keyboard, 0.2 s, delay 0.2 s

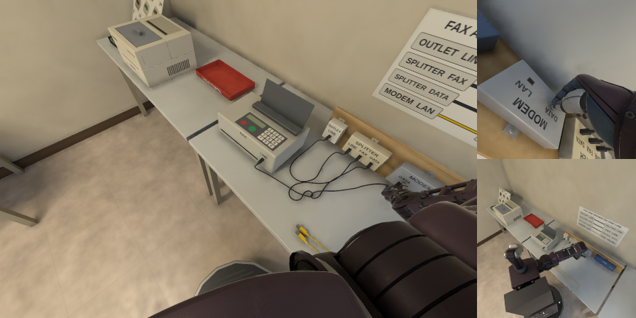R 559 583 298, 63 6 77, -5 100 -4, 0, tips 11 43 103, 14 50 104, 5 38 53, -8 36 47, -18 35 43. Base. Head -19 55. Camera 656, 0 82 57, 100 0 0

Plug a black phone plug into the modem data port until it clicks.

> a2 f1 s3 index 0 -3 0
